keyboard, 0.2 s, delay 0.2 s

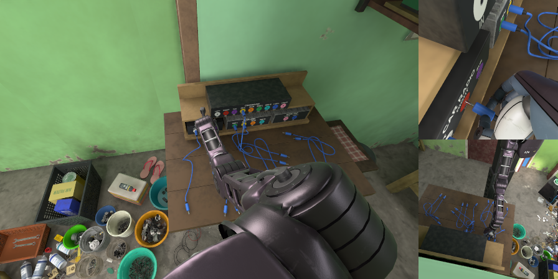R -20 711 537, -50 78 37, 86 49 12, 2, tips 16 28 90, 15 48 91, 5 38 53, -9 36 46, -19 35 42. Base. Head -41 54. Camera 744, 0 81 59, 100 0 0

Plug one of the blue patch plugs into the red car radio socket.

> r1 w1 x2
